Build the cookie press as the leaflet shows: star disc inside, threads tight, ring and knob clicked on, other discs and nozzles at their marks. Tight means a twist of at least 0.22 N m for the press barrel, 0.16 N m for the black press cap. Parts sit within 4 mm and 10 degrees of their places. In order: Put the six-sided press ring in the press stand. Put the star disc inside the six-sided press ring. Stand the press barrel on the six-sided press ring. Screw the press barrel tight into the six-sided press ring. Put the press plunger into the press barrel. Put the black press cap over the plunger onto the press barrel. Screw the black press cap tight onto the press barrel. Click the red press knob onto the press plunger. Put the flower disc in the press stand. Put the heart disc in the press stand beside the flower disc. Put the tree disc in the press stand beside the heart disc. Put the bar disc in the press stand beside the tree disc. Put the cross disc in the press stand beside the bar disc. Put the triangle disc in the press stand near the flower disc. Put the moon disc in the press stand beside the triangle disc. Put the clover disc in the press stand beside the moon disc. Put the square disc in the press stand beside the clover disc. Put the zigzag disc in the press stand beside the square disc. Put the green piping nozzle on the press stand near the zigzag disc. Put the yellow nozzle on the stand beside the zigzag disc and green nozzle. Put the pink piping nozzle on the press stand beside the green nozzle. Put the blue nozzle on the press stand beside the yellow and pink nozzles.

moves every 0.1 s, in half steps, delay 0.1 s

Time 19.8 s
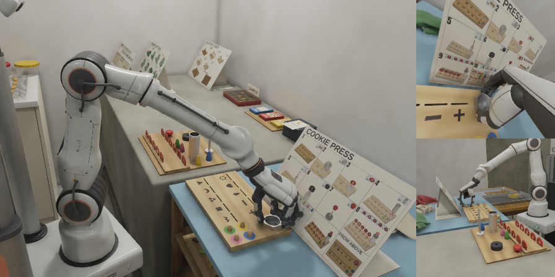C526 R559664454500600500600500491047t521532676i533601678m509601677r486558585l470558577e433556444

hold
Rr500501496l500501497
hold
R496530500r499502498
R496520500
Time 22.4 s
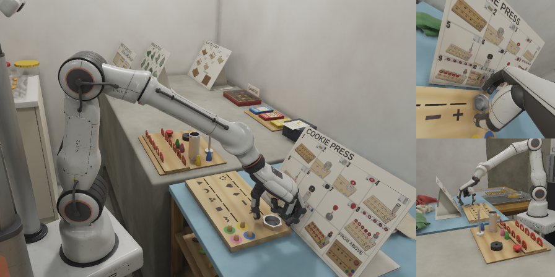C526 R559659454499600500600501491072t522521677i533614678m509614678r486557589l469556582e430555444

R498476501r500500503l501500502
R498486501r500500503
Rl500500501
hold
hold
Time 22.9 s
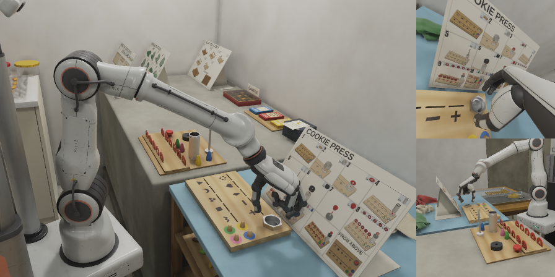C526 R559655454499600500600501491071t522521677i533612678m509612678r486557594l469556584e428555444

Rt500499500i500502501m500499500
Rt500492501i498511502m499486496
Rt499479502i493518502m498460470
Rt500470500i493528499m500453443
Rt501476498i492524497m502471445
Rt500485497i494515496m502490466
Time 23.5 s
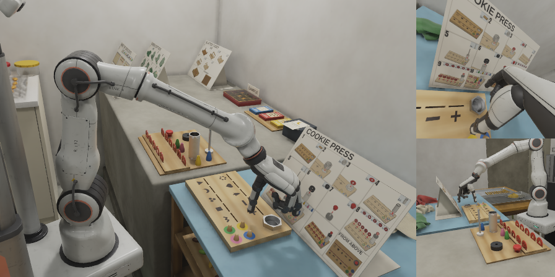C526 R559655454499600500600501491092t522491677i526644678m508563623r486557594l469556584e428555444

Rm500499484
Rm500499491
hold
R498492501t500506501i499494501
R496480502t500512501i499488501
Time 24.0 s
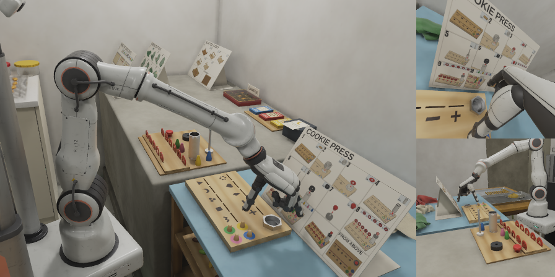C526 R559654454499600500600501491095t521486676i521644678m509562606r486557594l469556584e428555444

R487466510t500515501i500489500
R473458523497498499500t500512500i500493499
R460454533497496499500t500512500i500493499
R451450542497496499500t500512500i500489500
R446450544498496501500t500512500i500489500
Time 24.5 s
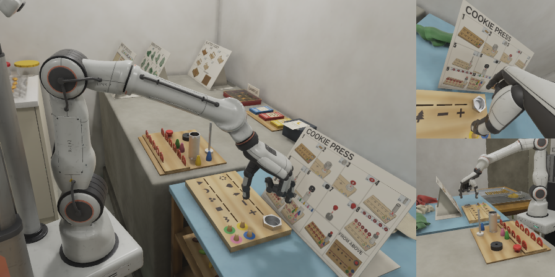C526 R551643461501600498600499492065t521508677i521626678m509562606r486557594l469556584e417555443

R443456548496494502500t500511500i500488500
R442466551496494502500t500510500i500488500
R440472551496494502500t500510500i500488500
R436480553498494501500t500509500i500488500
R435488556498492501500t500509500i500488500
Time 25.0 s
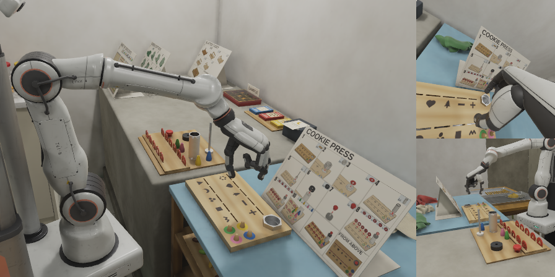C526 R535634474502600494600497497039t521524677i521607678m509562605r486557594l469556584e404557437

R435496556496492502500t500509500i500487500
R433500557496492502500t500510500i500487500
R435502556496492502500t500511500i501487500
R436500558496492502500t500511500i500494500
R437502559496492502500t500511500i500494500
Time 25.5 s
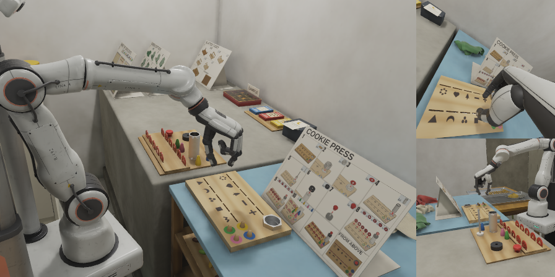C526 R517633489505599490600496504014t521540677i522588678m509562605r486557594l469556584e399559427

R438502561496492502500t500501499i500496499
R439502563496492502500t500503499i501491498m500500497r500500497l501500498
R444500565496492502500t500503500i500499500m500501500r501500500l501500500
R447502568496492502500t500503500i500499500m500500501r501500500
R450502569496492502500t500505499i500496499m500500498r500500498l500500498
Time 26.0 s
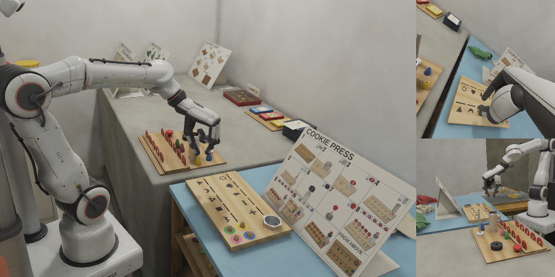C526 R501633506508599486599494511005t521547676i522583678m509562605r486557593l470556584e405559421

R452502572496492502500t500499500i500501500m500500501r499500501l500500501
R453502576496492502500t500502500i500499500m500499500r499500500l500500501
R458502576496494502500t500499501i499504501m500500502r500500502
R462502576498494501500t500501500i500499500
R465502577498492501500i500503500
